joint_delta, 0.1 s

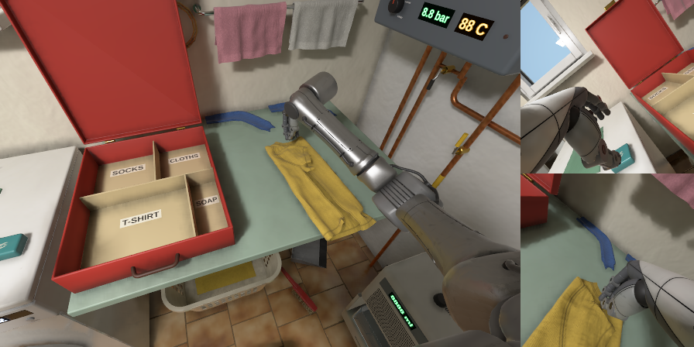R joints 46 31 -26 83 36 -81 23, 772 -256 67, -9 -2 -100, 98 16 -9, 0, tips 19 53 131, 25 60 136, 6 55 133, -11 55 131. L joints 62 122 -107 136 -30 -32 129, 460 482 187, 42 6 -91, -90 -11 -42, 70, tips 12 -8 134, 25 -94 136, 7 -94 136, -11 -94 132. Torso joints 733. Base. Head -12 46. Camera 133 -15 583, 68 -14 -72, -20 -98 0

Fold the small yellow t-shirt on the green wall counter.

R500500500499500500500500t500506498i498488496m500499500r500500500 L500500500500500500500499t500500500i500500500m500500500r500500500 B500500500
